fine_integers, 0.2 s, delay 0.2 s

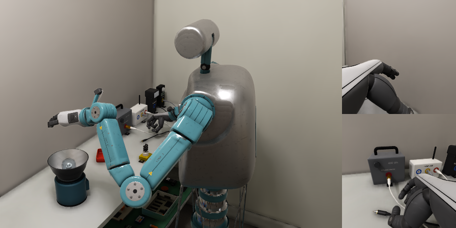R 371 -299 47, 44 50 -74, 75 -67 0, 10, tips 17 29 106, 18 65 108, 6 44 74. L 547 212 314, 45 -70 -55, -84 -54 -1, 96, tips 15 12 123, 21 -106 124, 4 -106 125. Base. Camera -64 1269 878, 19 -89 -41, -97 -22 4
37140,-29880,4748,-24548,-10962,-9371,1035,1735,2911,10627,1776,6535,10809,637,4356,7419,54654,21175,31363,21228,-11681,11549,9600,1516,1195,12311,2121,-10563,12425,405,-10616,12530,0,0,0

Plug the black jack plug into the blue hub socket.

37229,-29625,2974,-24517,-10981,-9334,1042,1742,2904,10623,1779,6519,10800,637,4361,7435,54661,21163,31370,21224,-11685,11560,9600,1513,1192,12311,2123,-10561,12426,405,-10614,12531,17,-2,5
